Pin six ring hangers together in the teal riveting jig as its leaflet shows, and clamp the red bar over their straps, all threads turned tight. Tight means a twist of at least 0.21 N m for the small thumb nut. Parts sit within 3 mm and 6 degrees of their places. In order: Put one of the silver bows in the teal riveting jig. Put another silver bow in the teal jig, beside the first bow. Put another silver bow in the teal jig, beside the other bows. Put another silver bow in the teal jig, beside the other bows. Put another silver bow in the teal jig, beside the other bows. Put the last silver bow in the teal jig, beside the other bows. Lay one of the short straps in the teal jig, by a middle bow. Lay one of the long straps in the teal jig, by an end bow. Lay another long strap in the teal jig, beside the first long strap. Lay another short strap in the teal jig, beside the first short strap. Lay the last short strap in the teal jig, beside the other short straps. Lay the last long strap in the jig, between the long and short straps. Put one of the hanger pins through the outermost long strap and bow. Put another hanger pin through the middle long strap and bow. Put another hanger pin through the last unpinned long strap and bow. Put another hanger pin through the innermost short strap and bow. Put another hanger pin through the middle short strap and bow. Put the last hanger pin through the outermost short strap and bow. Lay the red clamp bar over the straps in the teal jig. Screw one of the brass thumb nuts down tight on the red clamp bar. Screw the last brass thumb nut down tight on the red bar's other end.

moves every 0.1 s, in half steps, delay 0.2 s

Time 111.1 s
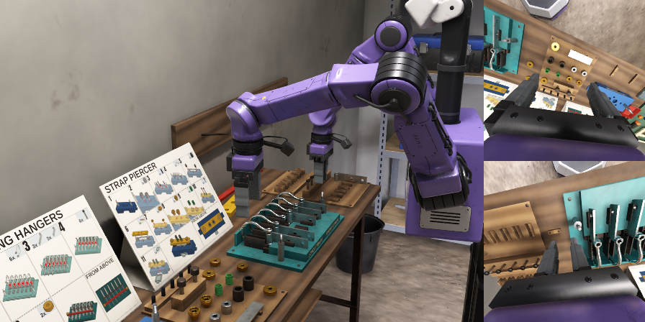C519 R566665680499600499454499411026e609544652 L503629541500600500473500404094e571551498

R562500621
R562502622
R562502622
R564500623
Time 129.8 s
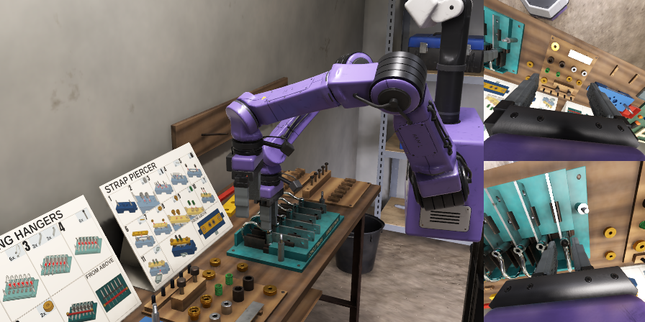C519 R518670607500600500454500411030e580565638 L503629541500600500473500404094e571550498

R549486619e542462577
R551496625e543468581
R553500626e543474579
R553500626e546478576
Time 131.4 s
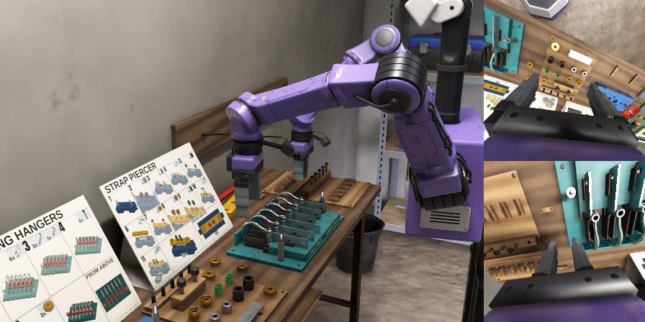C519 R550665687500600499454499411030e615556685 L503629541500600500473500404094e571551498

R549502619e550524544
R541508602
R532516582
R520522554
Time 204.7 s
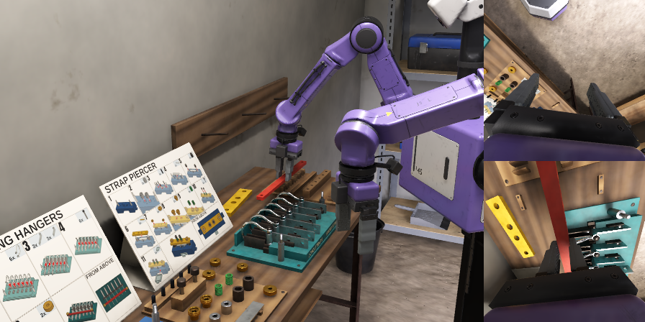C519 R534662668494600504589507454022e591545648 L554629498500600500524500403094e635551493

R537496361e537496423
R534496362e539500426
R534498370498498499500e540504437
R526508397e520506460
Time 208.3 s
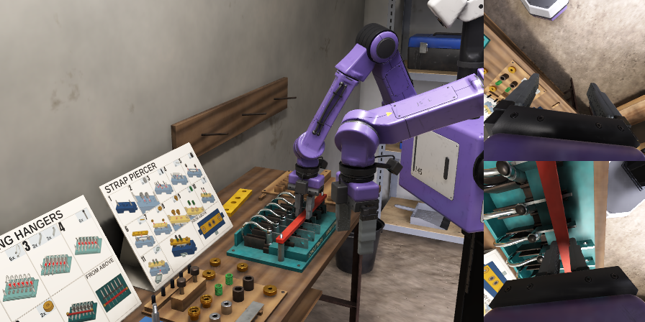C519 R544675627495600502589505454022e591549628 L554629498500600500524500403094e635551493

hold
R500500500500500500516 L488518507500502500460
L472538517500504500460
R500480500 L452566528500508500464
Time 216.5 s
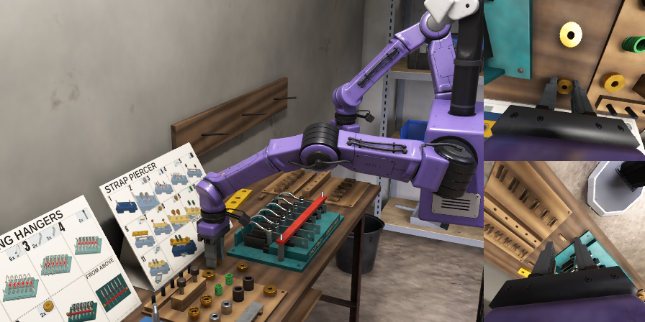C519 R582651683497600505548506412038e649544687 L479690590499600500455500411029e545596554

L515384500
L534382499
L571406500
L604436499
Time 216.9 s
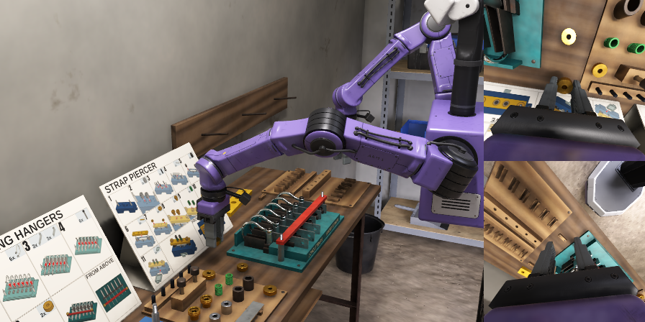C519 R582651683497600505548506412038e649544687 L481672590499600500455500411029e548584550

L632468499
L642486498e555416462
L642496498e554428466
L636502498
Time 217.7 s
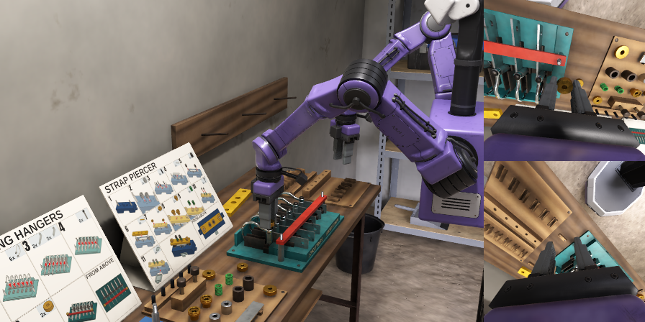C519 R582651683497600505548506412038e649544687 L520665590499600500455500411029e565559540

L521512500
L516508501
L510504501
hold
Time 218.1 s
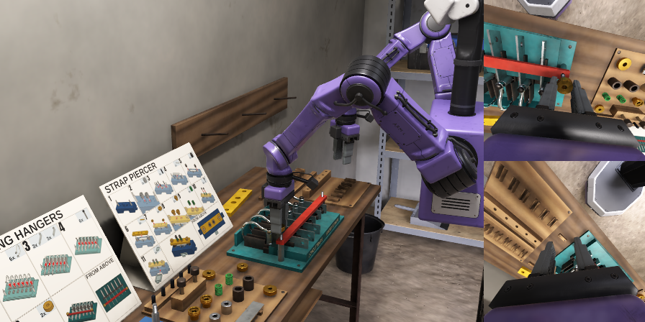C519 R582651683497600505548506412038e649544687 L524668590499600500455500411029e566558541

L502502501
hold
hold
hold
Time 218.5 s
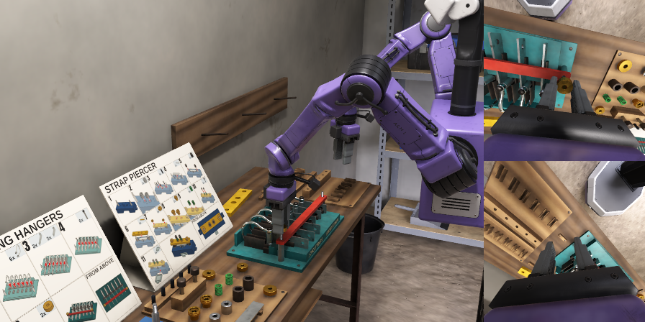C519 R582651683497600505548506412038e649544687 L525668590499600500455500411029e566558541

L500502500
L499506502
L499508502
L499508502
L500506500
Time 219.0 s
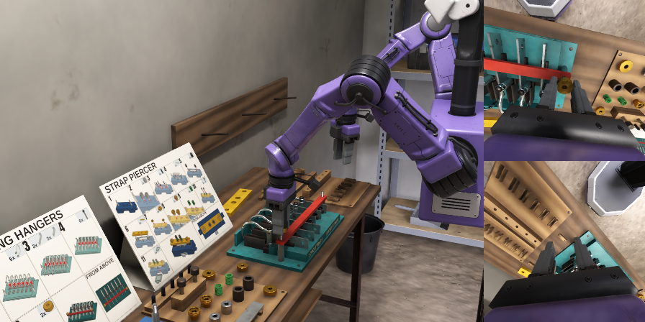C519 R582651683497600505548506412038e649544687 L525669590499600500455500411029e565558542

L500506500
L500506500
hold
hold
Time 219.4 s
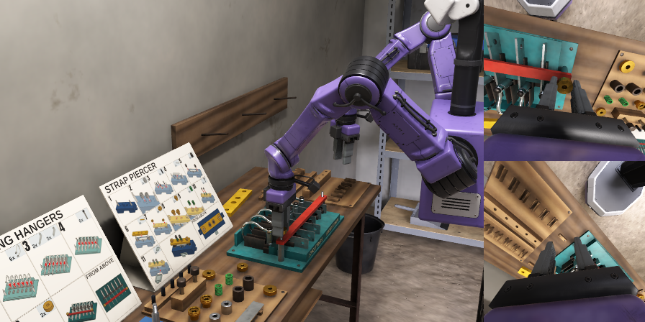C519 R582651683497600505548506412038e649544687 L525670590499600500455500411029e565559542

hold
L501506498
L502512499
L502514499
L502512499501506498504
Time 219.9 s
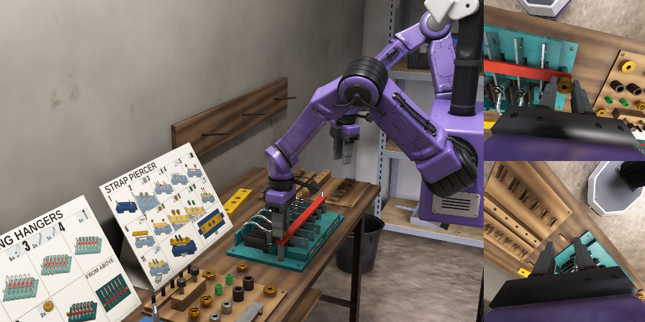C519 R582651683497600505548506412038e649544687 L525671590499600500455500411029e564559542

L502508501499534498500
L502504499499570498500e481524465
L502504499500606500500
L502504499500626500500
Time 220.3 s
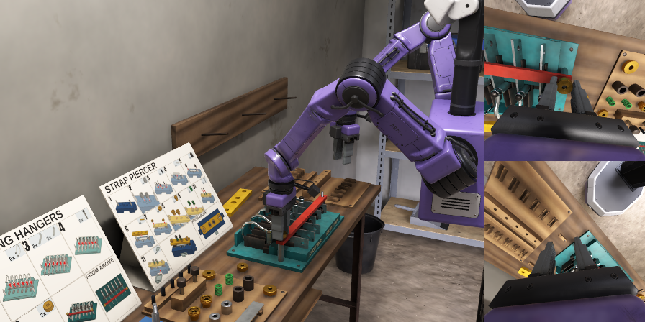C519 R582651683497600505548506412038e649544687 L525672590500600500447500416029e563561541

L502504499500638500500e471546442
L502504499500642500500
L501504498501644498500
L501504498500644500500e477552451
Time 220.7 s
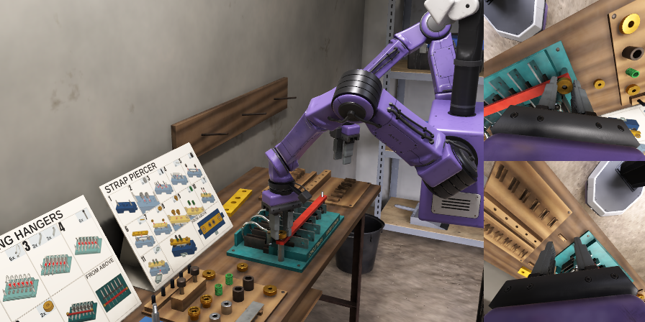C519 R582651683497600505548506412038e649544687 L525673590500600500404500471029e558568532

L501504498500642500500
L501504498500642500500
L499504498500642500500e485550464
L498504499500644500500
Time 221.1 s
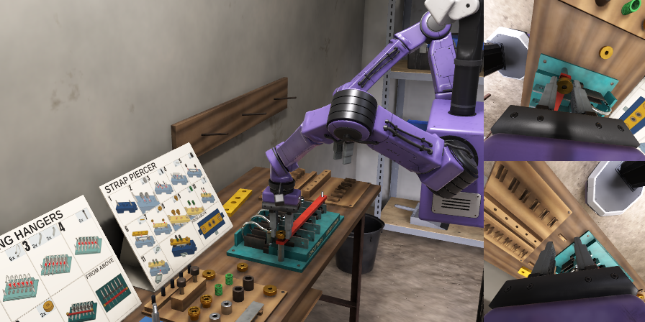C519 R582651683497600505548506412038e649544687 L525673590500600500414500550029e555575524

L498504499500644500500
L498504499500642500500e489546474
L498504499500632500500
L498504499500616500500
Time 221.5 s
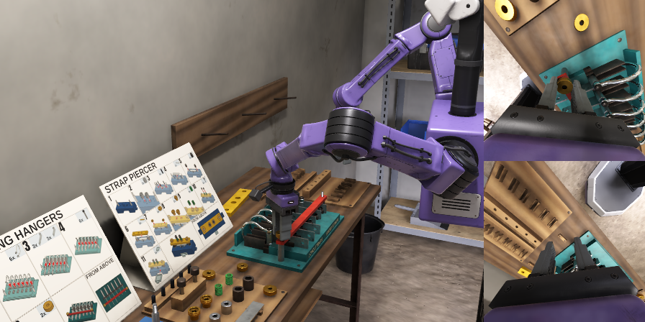C519 R582651683497600505548506412038e649544687 L525673590500600500478500598029e553583519

L498504501500578500500
hold
L498502501500514500500
hold
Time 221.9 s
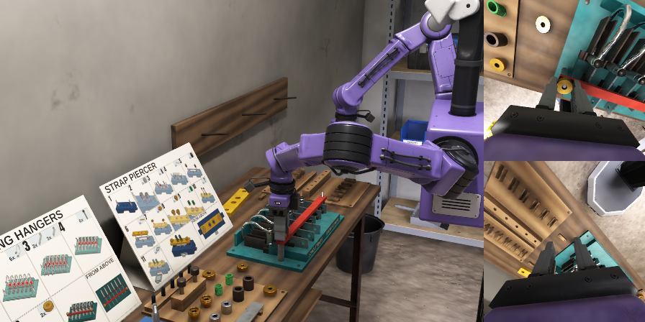C519 R582651683497600505548506412038e649544687 L525673590500600500538500593029e553587517

hold
hold
L500500500
hold
hold
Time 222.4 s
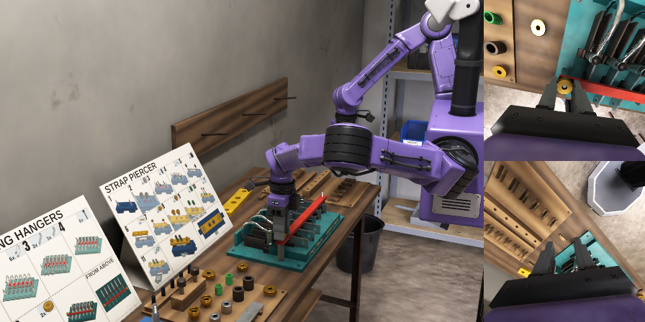C519 R582651683497600505548506412038e649544687 L525673590500600500541500591029e553587517

hold
hold
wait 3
L499502502500466500510
L498504501500430500509
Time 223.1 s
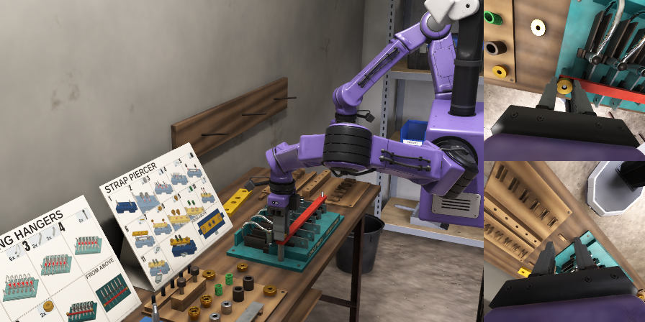C519 R582651683497600505548506412038e649544687 L525673590500600500541500591029e553587517

L498502501500392500500
L500502500500372500500e506468521
L500500500500362500500
L500500500500358500500
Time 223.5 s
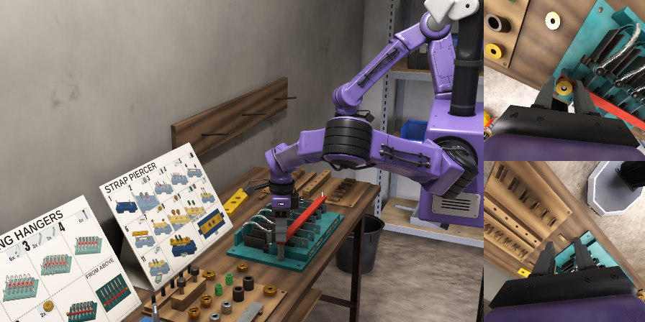C519 R582651683497600505548506412038e649544687 L525673590500600500491500600038e553582520

L500498500500356500500e512456531
L500498500500356500500
L500500500500356500500
L500500500500358500500e517454542
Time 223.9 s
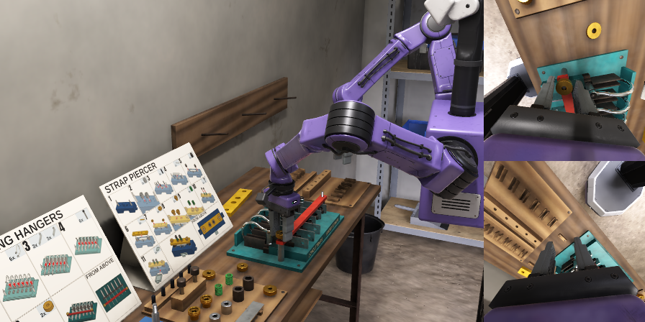C519 R582651683497600505548506412038e649544687 L525673590500600500421500561038e555575524

L500500500500358500500
L500498500500358500500
L500500500500356500500e524456553
L500498500500356500500
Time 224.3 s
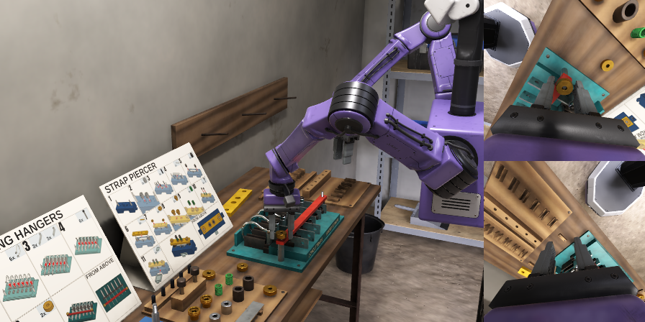C519 R582651683497600505548506412038e649544687 L525673590500600500402500482038e558567532

L500500500501356498500
L500498500501358498500
L500500500500358500500e529470563
L500500500500358500500
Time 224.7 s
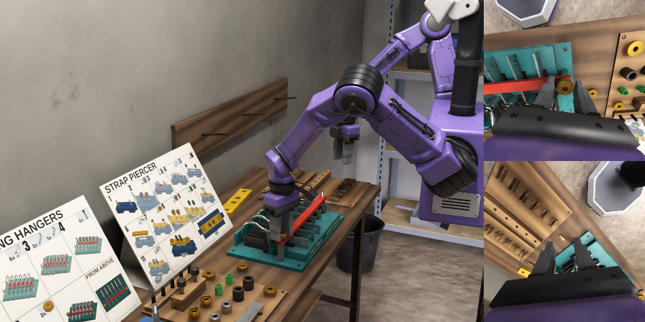C519 R582651683497600505548506412038e649544687 L525673590500600500447500415038e563561542

L501500498500358500500
L501500498500358500500
L498498499500358500500
L500500500500358500500
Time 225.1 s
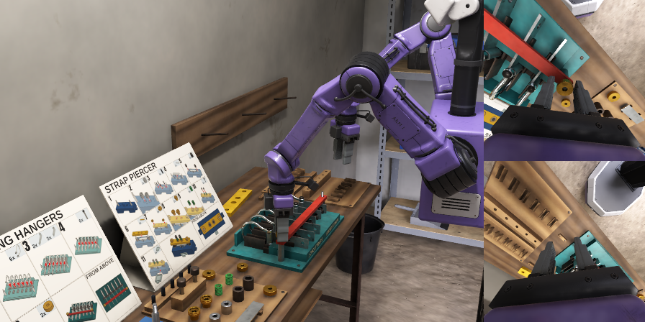C519 R582651683497600505548506412038e649544687 L525673590500600500527500404038e568556553

L500500500500356500500e530494561
L500500500500360500500
L500500500500368500500
L500500500500392500486
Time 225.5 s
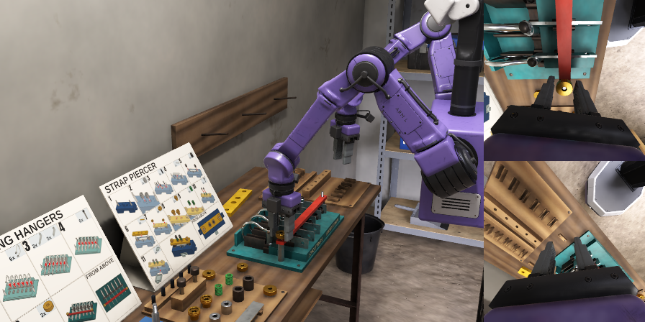C519 R582651683497600505548506412038e649544687 L525673590500600500589500455038e574555564

L500500500500458500500
L500500500500532500500
L500500500500594500500
L500500500500626500493e471500442
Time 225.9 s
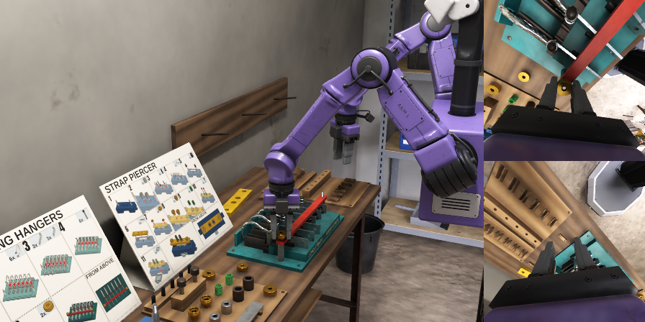C519 R582651683497600505548506412038e649544687 L525673590500600500600500490029e576555569

L500500500500638500504
L500500500500642500500
L500500500501642498500
L500500500501644498500
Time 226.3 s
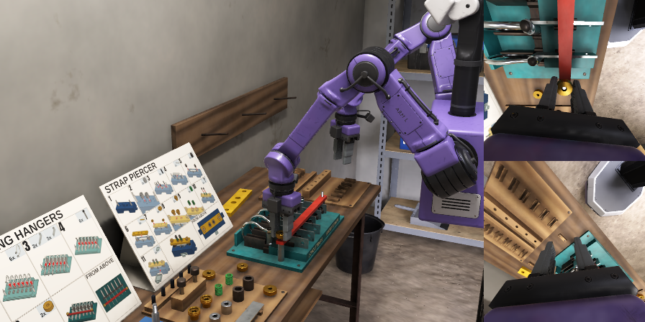C519 R582651683497600505548506412038e649544687 L525673590500600500566500425029e571555559

L500500500501642498500e463520429
L500500500500642500500
L499500502500642500500
L499500502500644500500
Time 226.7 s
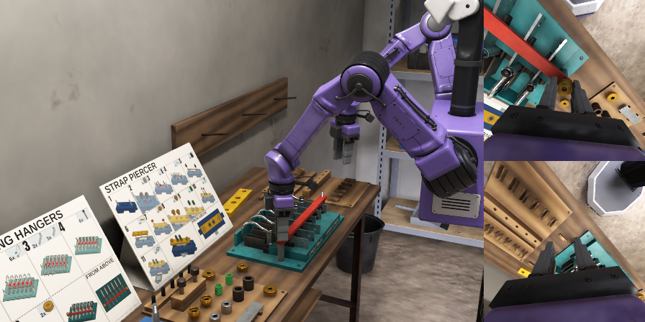C519 R582651683497600505548506412038e649544687 L525673590500600500488500401029e566558548

L499500502501644498500e468540430
L499500502501642498500
L499500502501642498500
L499500502502642501500e472548440
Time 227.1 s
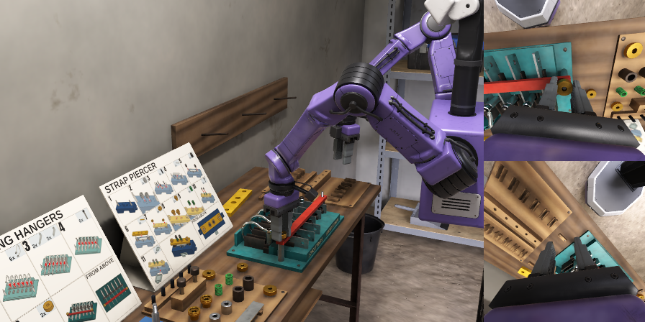C519 R582651683497600505548506412038e649544687 L525673590500600499419500442029e561564537

L499500502502642501500
L499500502502642499500
L499500502501642498500e480550455
L501500502500644500500
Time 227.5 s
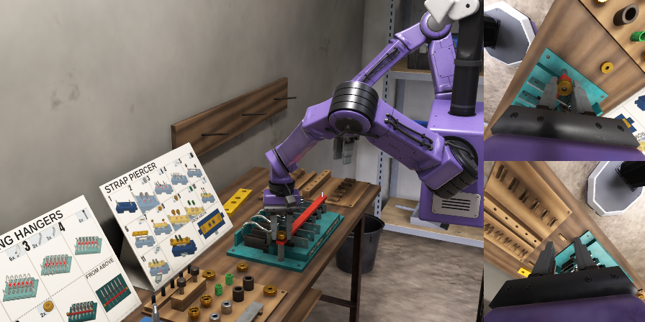C519 R582651683497600505548506412038e649544687 L525673590500600500402500521029e557571528

L501500502500644500500
L501500502500644500500e487548467
L501500502500642500500
L501500502501640498500
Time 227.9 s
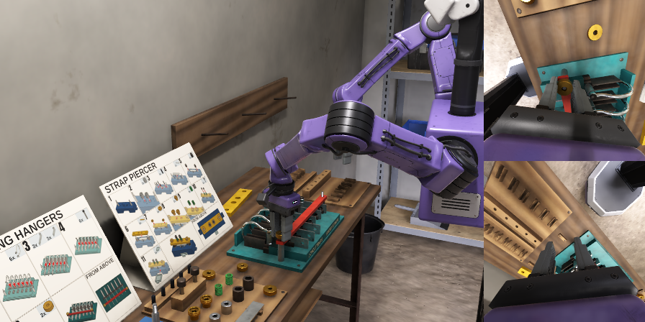C519 R582651683497600505548506412038e649544687 L525673590500600500450500586029e554579522

L501500502501632498500
L502500501501616498500e495532482
L502500501500578500500
hold
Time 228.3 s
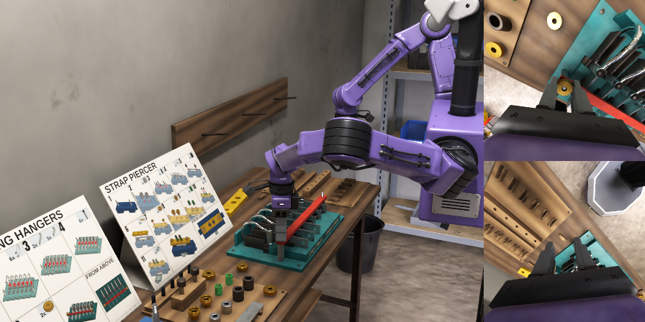C519 R582651683497600505548506412038e649544687 L525673590500600500525500597029e553586518

hold
hold
hold
L502500501500466500510
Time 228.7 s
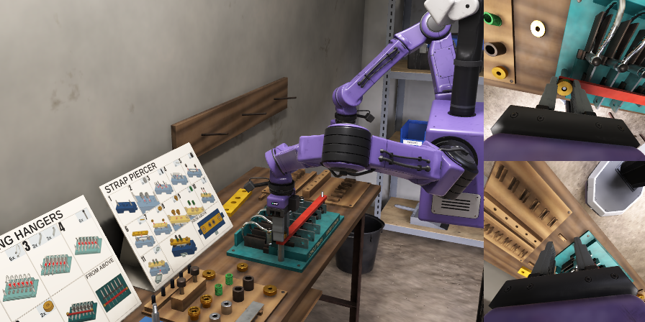C519 R582651683497600505548506412038e649544687 L525673590500600500541500591029e552587517

L502500501500428500500e502484507
L500498500500390500500
L500500500500372500500
L500498500500362500500e510460524
L500500500500358500500
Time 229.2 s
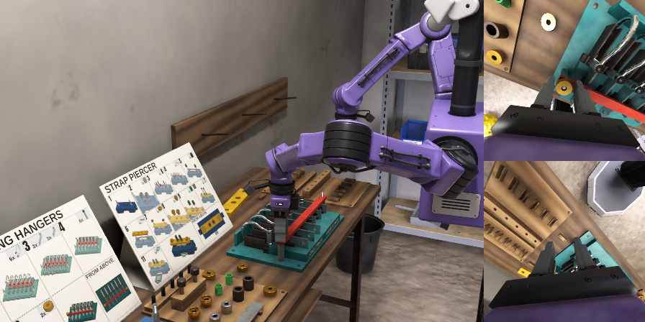C519 R582651683497600505548506412038e649544687 L525673590500600500501500600039e553583519

L500500500500356500500
L500500500500356500500e513456533
L500498500500358500500
L500498500500358500500
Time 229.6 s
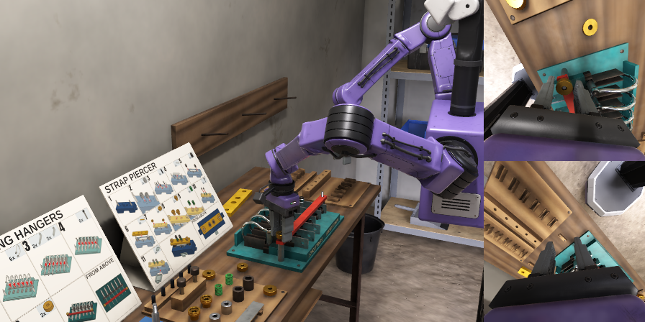C519 R582651683497600505548506412038e649544687 L525674590500600500427500569039e555576524

L500498500500358500500e518454545
L500500500500356500500
L500500500500356500500
L501500498500356500500e525458557
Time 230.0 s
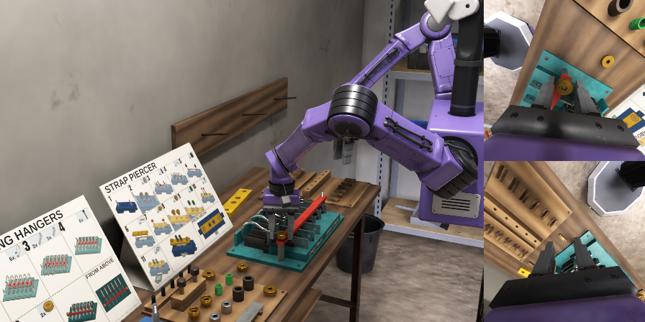C519 R582651683497600505548506412038e649544687 L525673590500600500400500493039e558568532

L500498500500358500500
L500498500500358500500
L500500500500358500500
L500500500500358500500e529474563
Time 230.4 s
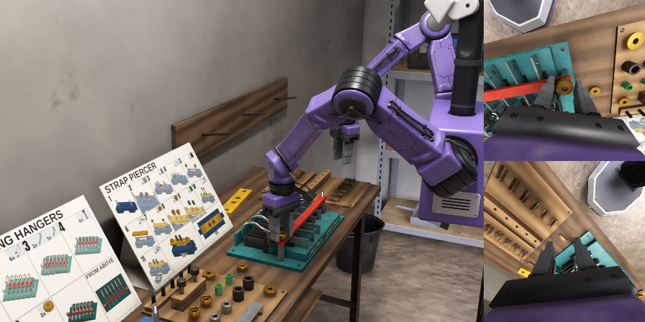C519 R582651683497600505548506412038e649544687 L525673590500600500439500421039e563561542

L498500499500358500500
L500500500500358500500
L498500499500356500500
L500498500500358500500
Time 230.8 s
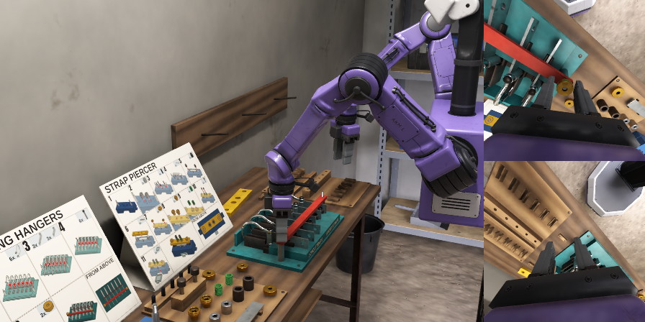C519 R582651683497600505548506412038e649544687 L525673590500600500517500401039e568557553

L500498500500358500500e531492559
L500498500500360500500
L500500500500370500500
L500500500500392500485
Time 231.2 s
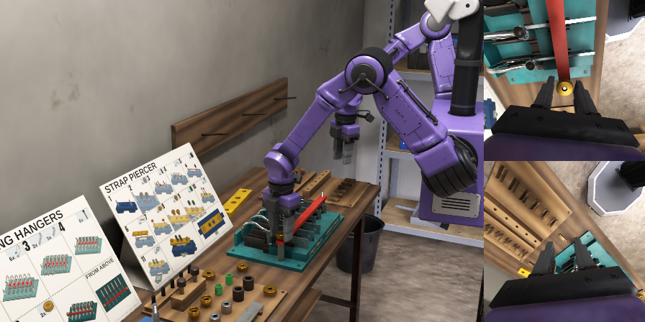C519 R582651683497600505548506412038e649544687 L525673590500600500584500446039e573555563

L500500500500458500500
L500500500500530500500
L500500500500594500500
L500500500500626500500e471500442
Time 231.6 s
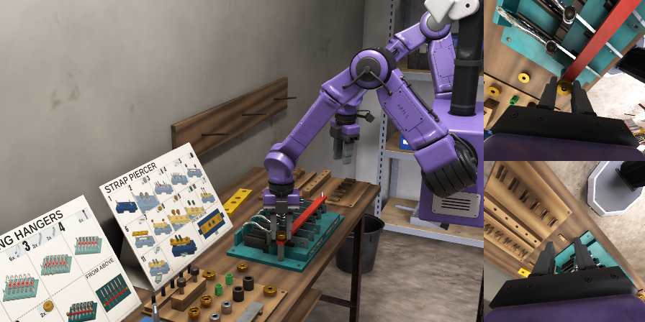C519 R582651683497600505548506412038e649544687 L525673590500600500600500495030e576555568

L500500500500640500492
L500500500502642501500
L500500500502642499500
L500500500501642498500
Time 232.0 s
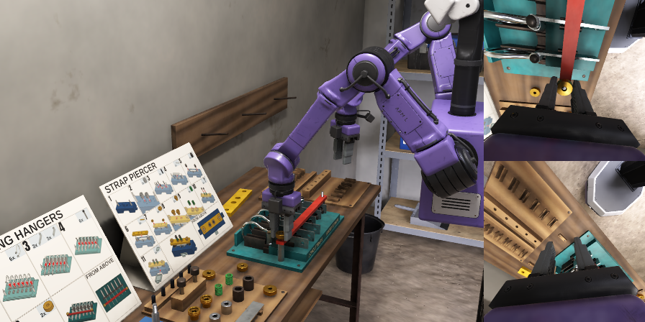C519 R582651683497600505548506412038e649544687 L525673590500600499573500432029e571555559

L500500500500642500500e465522429
L500500500500642500500
L499500502501642498500
L499500502501644498500
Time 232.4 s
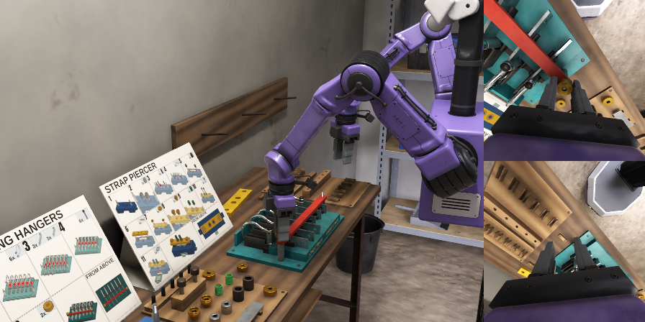C519 R582651683497600505548506412038e649544687 L525673590500600500499500400029e565558547

L499500502501644498500
L499500502502644501500e471542435
L499500502502642501500
L499500502502642499500
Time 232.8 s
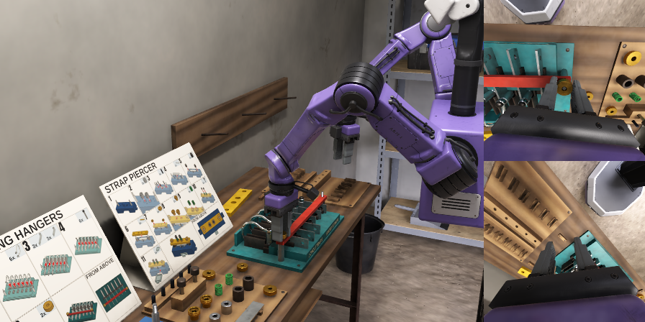C519 R582651683497600505548506412038e649544687 L525673590500600499425500434029e560564537

L499500502501642498500e477550445
L499500502500642500500
L499500502500642500500
L501500502500642500500e483550459
